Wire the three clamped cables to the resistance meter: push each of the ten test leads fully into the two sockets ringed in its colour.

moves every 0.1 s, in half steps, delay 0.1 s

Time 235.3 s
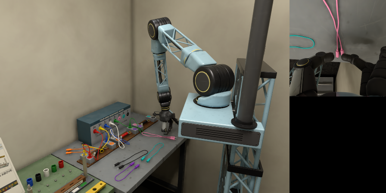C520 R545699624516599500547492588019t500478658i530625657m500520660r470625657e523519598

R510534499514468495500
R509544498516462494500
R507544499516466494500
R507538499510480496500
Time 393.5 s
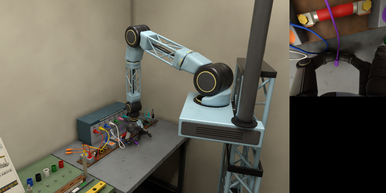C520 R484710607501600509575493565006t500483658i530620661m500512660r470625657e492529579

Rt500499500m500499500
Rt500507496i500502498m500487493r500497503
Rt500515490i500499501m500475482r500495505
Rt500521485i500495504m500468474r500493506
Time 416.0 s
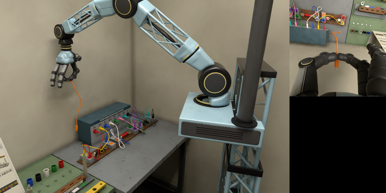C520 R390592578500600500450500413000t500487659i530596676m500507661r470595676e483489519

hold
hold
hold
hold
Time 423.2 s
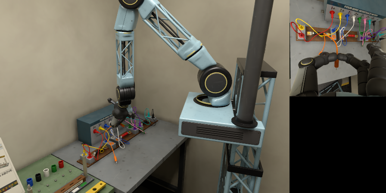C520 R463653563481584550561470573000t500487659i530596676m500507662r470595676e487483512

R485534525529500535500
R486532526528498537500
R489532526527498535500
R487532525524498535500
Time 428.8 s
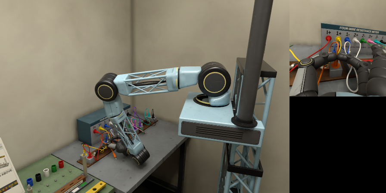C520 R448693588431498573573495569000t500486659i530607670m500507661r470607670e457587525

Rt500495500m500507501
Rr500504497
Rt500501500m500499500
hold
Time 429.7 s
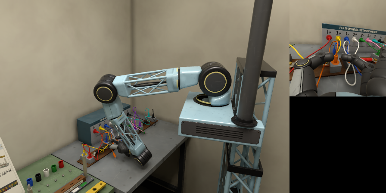C520 R452692583431499572572495569019t500478658i530624657m500520660r470625657e455588516

R513488467462506475500e486394448
R504490475456508472500
R498490477455508471500e496370436
R500494482453510469500e504376421
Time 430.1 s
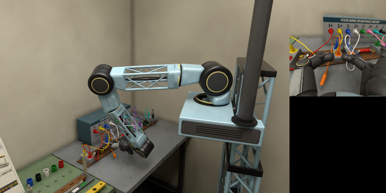C520 R455691576435527571574500568019t500478658i530624657m500520660r470625657e453569506

R498492477453512469500e513376437
R498492480455514468500e520368471
R498494486455512465500e528368513
R495494483459510464500
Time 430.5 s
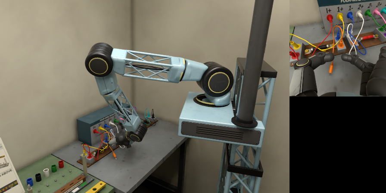C520 R455691572447557562578505562019t500478658i530624657m500520660r470625657e455545494

R492496483461510463500
R491498484462508461500e546392599
R488500484462506461500
R488504481462504461500
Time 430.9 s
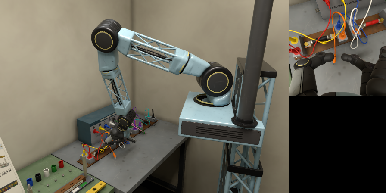C520 R455691568468583545583502555019t500478658i530624657m500520660r470625657e462521507

R490514482470502470500
R492526491481500482500
R497526500491500490500
R500514500
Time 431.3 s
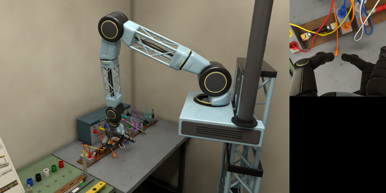C520 R453694564491596525584494554019t500478658i530624657m500520660r470625657e466515519

hold
hold
R499500501
hold
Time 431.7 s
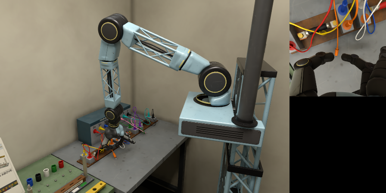C520 R453695563493597524584493554019t500478658i530624657m500520660r470625657e466517521

hold
hold
R497520506496504498500
R494540511492508497500
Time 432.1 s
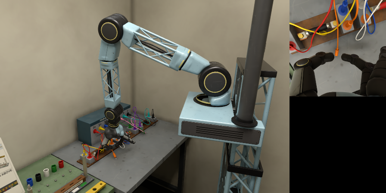C520 R453695564493597524584493554019t500478658i530624657m500520660r470625657e466517521

R492552515492510497500
R495550515494510497500
R497540511496506498500
R498528510
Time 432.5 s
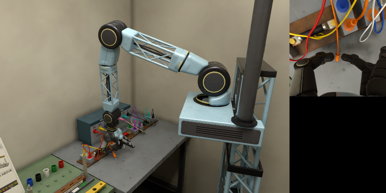C520 R452704566496598520587493549019t500478658i530624657m500520660r470625657e464525528

R500516508
hold
hold
Rt500501500m500499500
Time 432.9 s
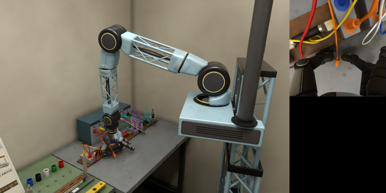C520 R451709568497598518588493548019t500478658i530624657m500520660r470625657e464529532

Rt500504500m500495500
hold
Rt500504500m500495500
Rt500504500m500495500
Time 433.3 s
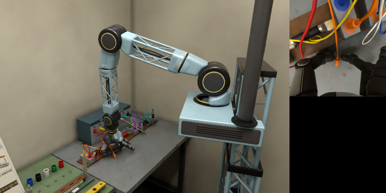C520 R451709568497598518588494548013t500480658i530624657m500517660r470625657e464529532

Rm500495500
Rt500503500m500495500
Rt500504500m500495500
Rt500504500m500495500
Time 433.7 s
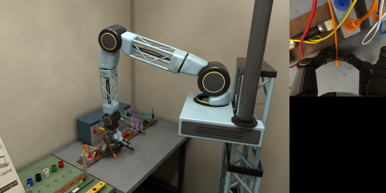C520 R451709568497598518588494548005t500483658i530624657m500512660r470625657e464529532

Rt500504497i500499501m500493496r500499501
Rt500512492i500494505m500480487r500496503
Rt500520486i500493506m500470476r500493506
R500498500t500521486i500492506m500468475r500492507
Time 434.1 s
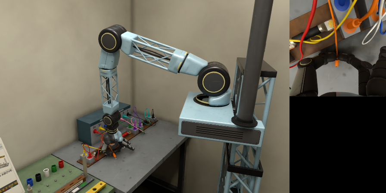C520 R451709568497598518588494548000t500486658i530623658m500509660r470623658e464529532

R500490500i500492506r500492506
R500478500i500492506r500492506
R500464500i500492505r500492506
R500458500i500492505r500492505
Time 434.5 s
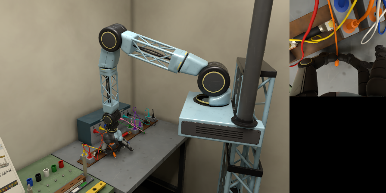C520 R451707568497598518588494548000t500487657i530613666m500508659r470613666e464527531

R501472499i500492505r500493504
R500490500i500492505r500497502
Ri500492505r500495503
Ri500493504r500495503
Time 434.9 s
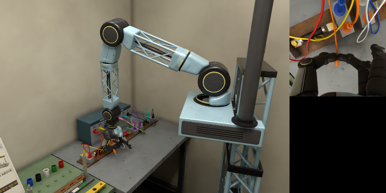C520 R452701568497598518588494548000t500487657i530605671m500508659r470605671e466521530

Rr500497501
Ri500498501r500498501
R500494500i500499500r500498501
R501470504501494499500r500496502
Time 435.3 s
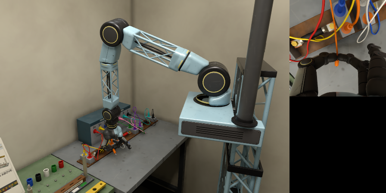C520 R451701568497598518588494548000t500487657i530598676m500508659r470602673e466521530

R502446509500486497500
R505434520500466494500i500498501
R508436533502448490500
R509448546502436487500
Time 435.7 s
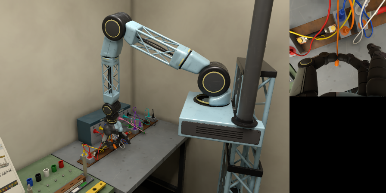C520 R452692570497598519581492558000t500487657i530597676m500508659r470598675e470513530

R512462549503436492500r500498500
R512476546509446510500
R514484539514460528500
R513490529515472538500r500499501
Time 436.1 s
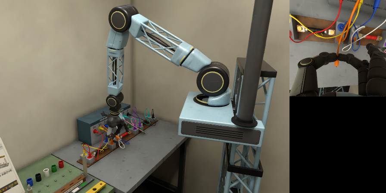C520 R454683578494598520551486585000t500487657i530595677m500508659r470596676e477505538

R510494523515480540500
R510496523516486542500e518524567
R509498522515492543500e529536595
R510498523515496546500e540550615
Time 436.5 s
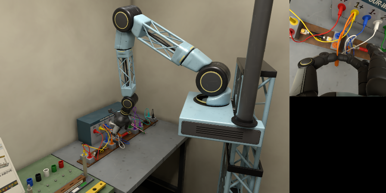C520 R455681585461588527536487593000t500487657i530595677m500508659r470595676e481507547

R512500525513498547500e537570612
R510502526513498550500e526588603
R509504525513496553500e519606596
R509504527513496553500e522620590
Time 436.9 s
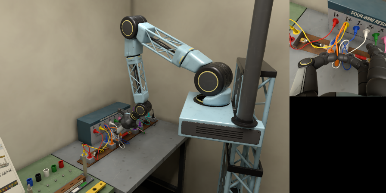C520 R457680591435568534537489592000t500487657i530595677m500508659r470595677e487519569

R507508531514496555500e525632585
R502512536514496555500e527640575
R497518532513498547500
R487528525508500530500
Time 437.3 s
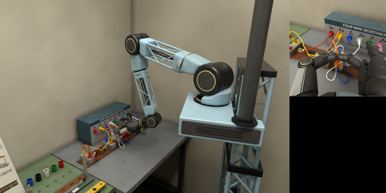C520 R457681596417541537537492593000t500487657i530595677m500508659r470595677e492544585

R481530515
R486520505
hold
hold
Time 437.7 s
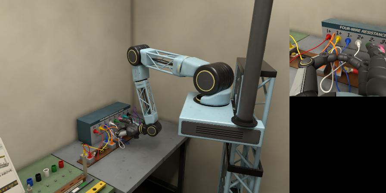C520 R454685601410524537537494593000t500487657i530595677m500508659r470595677e494557589

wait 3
R500500500
hold
hold
R500500503504500510500
R498500507506500519500
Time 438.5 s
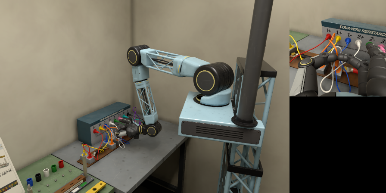C520 R454685601410523538537494593000t500487657i530595677m500508659r470595677e493557589

R498502510507500523500
R500502508507500523500
R501508504506500516500
R500516500
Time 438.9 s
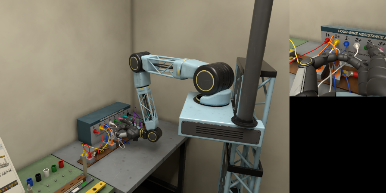C520 R454686603408507539538495592000t500487657i530595677m500508659r470595677e496567592

R499516499
R501510499
R506506497
R510502493
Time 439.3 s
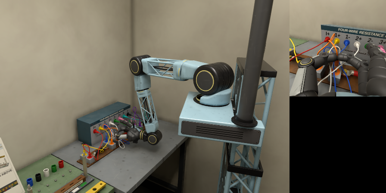C520 R454688603408506538538495592000t500487657i530595677m500508659r470595677e497572593

R510500491
R509500492
R506500495
hold
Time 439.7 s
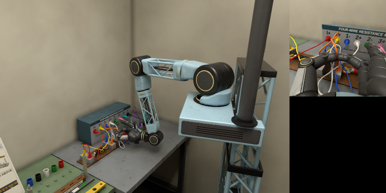C520 R456689601408506539538495592000t500487657i530595677m500508659r470595677e497573593

R500502500
R500504500
R500506500
R500506500
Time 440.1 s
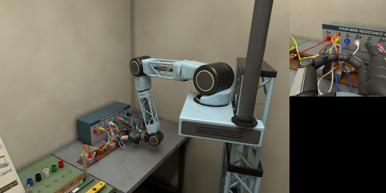C520 R456689601408506538538495592000t500487657i530595677m500508659r470595677e497574593

R501506501
R504504504
R505504506
R507504505
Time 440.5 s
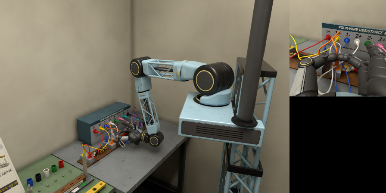C520 R457690602408506538538495592000t500487657i530595677m500508659r470595677e497575593

hold
hold
hold
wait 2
R503496500
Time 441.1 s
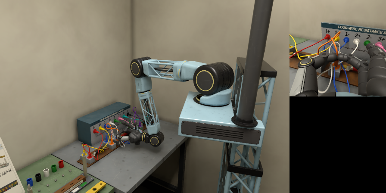C520 R457691602408506538538495592000t500487657i530595677m500508659r470595677e498575593

R503492500e492492494
R503488500e493488495
R500486497499500499500
R493478501496506493500
